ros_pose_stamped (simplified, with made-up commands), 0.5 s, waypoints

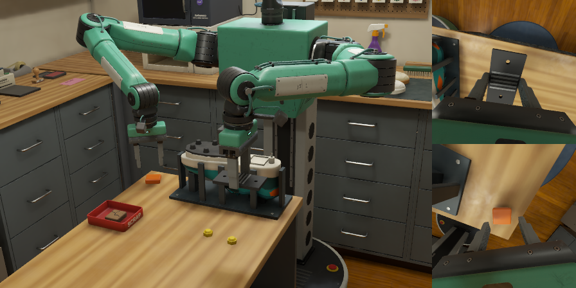R 517 -204 918, 1 1 -100, 63 -78 0, 56. L 738 218 1050, 1 0 -100, 100 9 1, 57. Base. Camera 1653 691 1547, -80 -47 -37, -49 87 -4
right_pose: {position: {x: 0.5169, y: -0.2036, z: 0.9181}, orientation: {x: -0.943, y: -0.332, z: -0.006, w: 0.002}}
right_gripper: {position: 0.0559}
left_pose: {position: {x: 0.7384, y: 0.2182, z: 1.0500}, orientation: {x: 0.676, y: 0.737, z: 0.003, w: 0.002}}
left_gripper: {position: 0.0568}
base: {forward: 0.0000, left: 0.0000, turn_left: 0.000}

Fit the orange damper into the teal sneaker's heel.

right_pose: {position: {x: 0.5125, y: -0.2046, z: 0.9069}, orientation: {x: -0.970, y: -0.245, z: -0.002, w: -0.001}}
left_pose: {position: {x: 0.7393, y: 0.2182, z: 1.0493}, orientation: {x: 0.676, y: 0.737, z: 0.003, w: 0.002}}
left_gripper: {position: 0.0470}
base: {forward: -0.0001, left: 0.0001, turn_left: 0.000}
